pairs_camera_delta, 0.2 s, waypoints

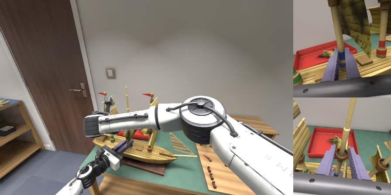R -96 122 593, 25 14 96, 96 11 -27, 34. L -98 252 648, 56 -25 79, 83 22 -51, 15. Base. Camera 623, 0 -92 -40

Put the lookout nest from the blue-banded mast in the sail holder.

R: position x=+0 y=-18 z=-8 rotation rx=-0.2 ry=-0.3 rz=+0.6 grip=-33 | L: position x=+0 y=+0 z=-1 rotation rx=+0.0 ry=+0.0 rz=-0.3 grip=-15 | base forward=+1 left=+0 turn_left=+0.0
